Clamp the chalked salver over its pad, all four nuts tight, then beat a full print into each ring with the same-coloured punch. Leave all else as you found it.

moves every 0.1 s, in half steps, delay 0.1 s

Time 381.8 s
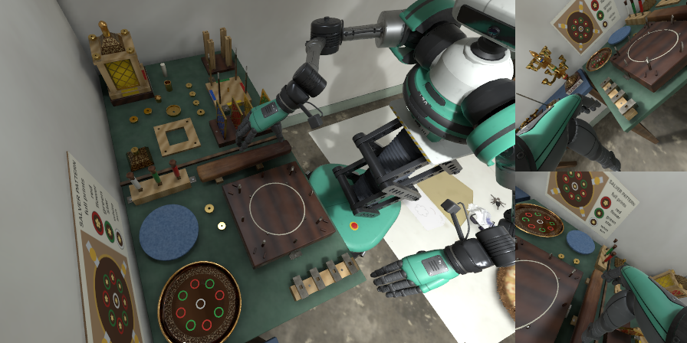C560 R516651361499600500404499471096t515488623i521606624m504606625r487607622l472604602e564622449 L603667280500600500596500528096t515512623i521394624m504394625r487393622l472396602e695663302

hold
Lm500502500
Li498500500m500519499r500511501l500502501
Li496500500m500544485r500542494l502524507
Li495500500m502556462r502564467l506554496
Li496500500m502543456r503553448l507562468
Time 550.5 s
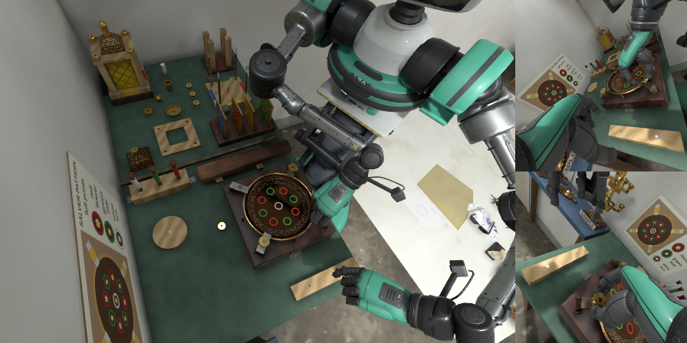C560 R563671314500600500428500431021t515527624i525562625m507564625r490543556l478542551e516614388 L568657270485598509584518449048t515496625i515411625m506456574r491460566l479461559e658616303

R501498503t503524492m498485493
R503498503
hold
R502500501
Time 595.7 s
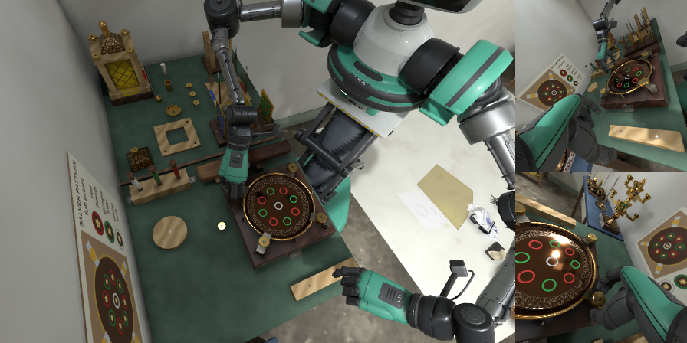C560 R503675338500600500490500401032t515523624i524570625m506570625r490540566l479539560e484610443 L568657270485598509584518449048t515496625i515411625m506456574r491460566l479461559e658617303

Rt500505500i500494500m500495500
Rt501509497i499496498m500497498r500500499l500500499
Rt503522492i498491496m500493495r500500497l500500497
Rt504530488i498486495m499488494
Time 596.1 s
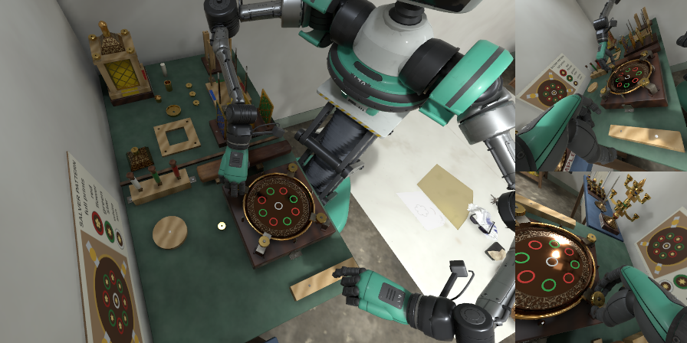C560 R503674338500600500490500401024t515527625i524566626m506566625r490540565l479539559e484610443 L568657270485598509584518449048t515496625i515411625m506456574r491460566l479461559e658617303

Rt504528489i498486495r500500497
R500498500500508500500t504529489i497483495m499486495r500500497l501501497
R503498499500524500500
R503498499500536500500t503528489r500500497
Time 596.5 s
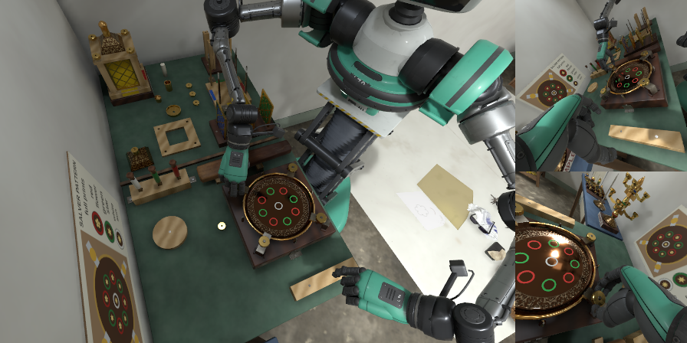C560 R503674338500600500486500401021t515530624i524566625m505565624r490540562l479540556e484610443 L568657270485598509584518449048t515496625i515411625m506456574r491460566l479461559e658617303

R503498499500540500500r500500497l500500498
R503498499500540500500
R503498499499540502500r500501497l500500498
R501498498499540502500
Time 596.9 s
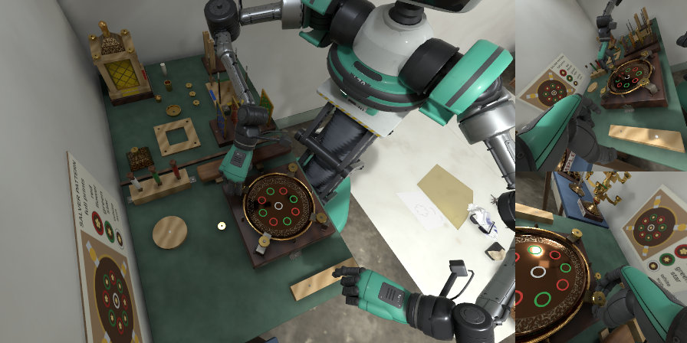C560 R503674338500600500459500409021t514529624i523566625m505565625r490540559l479540553e484612441 L568657270485598509584518449048t515496625i515411625m506456574r491460566l479461559e658617303

R501498498500538500500
R501498498500538500500r499501499l500501499e505502472
R501498498502540501500
R501498498502540501500
